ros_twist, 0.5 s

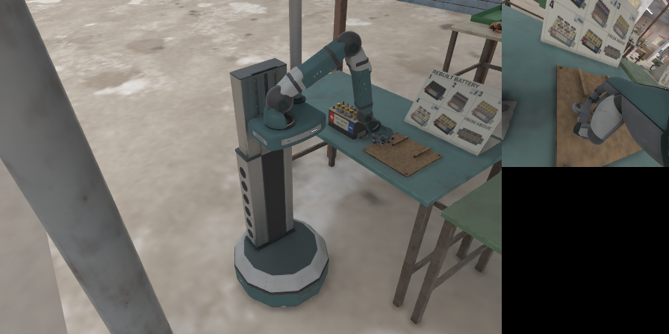R 202 499 871, -17 12 -98, 56 83 0, 6, tips 18 32 106, 18 61 108, 6 45 65. Base. Camera 1183 -740 1919, -71 36 -61, 51 85 -9

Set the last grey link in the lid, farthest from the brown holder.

twist: {linear: {x: 0.000, y: -0.001, z: 0.105}, angular: {x: 0.00, y: 0.00, z: 0.00}}
gripper: {position: 0.002}
thumb: {thumb_x: 0.000, thumb_y: 0.000, thumb_z: 0.000}
index: {index_x: 0.000, index_y: 0.000, index_z: 0.000}
middle: {middle_x: 0.000, middle_y: 0.000, middle_z: 0.000}
cmd_vel: {linear: {x: 0.000, y: 0.000}, angular: {z: 0.000}}
